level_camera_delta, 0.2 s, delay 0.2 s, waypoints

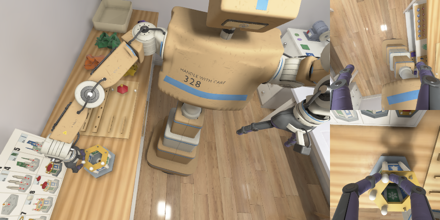R -343 843 167, 0 100 1, 6 -1 100, 14, tips 0 -15 145, 0 16 145. L 347 439 169, 0 100 0, -97 0 23, 126, tips 0 75 146, 0 -74 147. Base. Camera 972, 7 86 50, 100 -8 0

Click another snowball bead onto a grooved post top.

R500470530499500500516t500492501i500507502 L500500500500500500500 B500500500
